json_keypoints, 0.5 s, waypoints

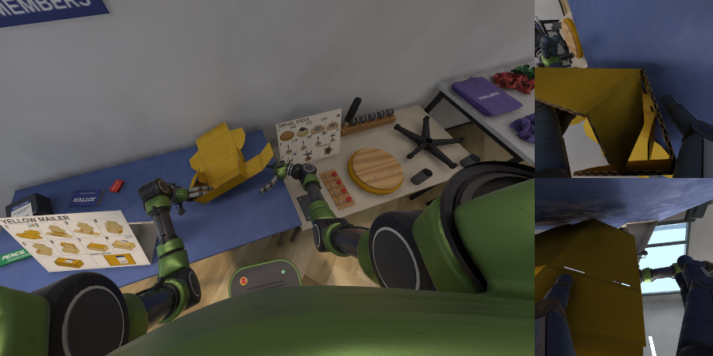R 544 -58 114, -10 99 -12, -99 -10 2, 126, tips 0 -76 145, 12 74 147, -12 74 146. L 513 198 94, 18 -76 -63, 12 65 -75, 93, tips 0 56 146, 12 -55 147, -12 -54 147. Base. Camera 98 -13 903, 48 -10 -87, -20 -98 0
{"right": {"points": [556.1, -176.2, 128.6, 616.6, -50.5, 112.4, 471.3, -65.0, 114.9], "thumb": [0.0, -75.8, 144.6], "index": [11.5, 73.8, 146.8], "middle": [-11.5, 74.2, 146.3]}, "left": {"points": [491.2, 288.6, 169.8, 519.8, 234.8, 51.8, 505.8, 160.9, 136.7], "thumb": [0.0, 56.1, 146.2], "index": [11.5, -54.6, 147.1], "middle": [-11.5, -54.3, 147.1]}, "base": [0.0, 0.0, 0.000]}

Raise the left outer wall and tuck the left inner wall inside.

{"right": {"points": [556.5, -177.1, 129.0, 616.8, -51.2, 113.1, 471.5, -66.1, 114.8], "thumb": [0.0, -75.6, 144.6], "index": [11.5, 74.1, 146.1], "middle": [-11.5, 74.3, 146.2]}, "left": {"points": [489.4, 304.3, 189.8, 519.2, 257.0, 64.5, 502.7, 170.1, 164.1], "thumb": [0.0, 65.0, 145.7], "index": [11.5, -63.8, 146.6], "middle": [-11.5, -63.6, 146.6]}, "base": [-0.7, 0.0, 0.000]}
